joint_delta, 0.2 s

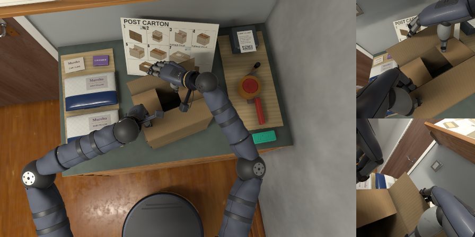R joints 90 25 -70 57 105 -58 -31, 714 -71 1110, 16 25 -95, 51 81 30, 96, tips 15 -12 123, 18 115 120, 4 106 125, -13 106 121, -28 103 103. L joints 99 19 -80 89 77 -90 92, 562 -13 1098, -17 -32 -93, -93 -27 26, 0, tips 15 -37 124, 18 -52 125, 3 -51 124, -12 -49 121, -28 -49 109. Torso joints 672. Base. Camera 352 -105 2034, 23 -1 -97, -4 -100 0

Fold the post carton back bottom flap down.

R501542494578491473532500t500500500i504484506m500500500r500500500l500501499 L498515494535459528490502t501499500i501499500m500498500r500498500l500499500 B500500500
